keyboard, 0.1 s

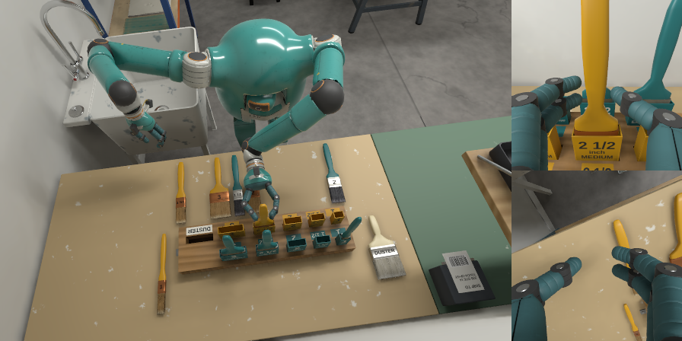R -404 830 575, 0 100 -1, 98 0 -22, 34, tips 0 -26 145, 12 25 146, -12 25 146. L -18 834 296, 14 7 -99, -99 6 -14, 32, tips 0 25 145, 12 -25 146, -12 -24 147. Base. Camera 1010, -4 88 47, 100 5 0

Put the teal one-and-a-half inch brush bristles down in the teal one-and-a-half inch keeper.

-
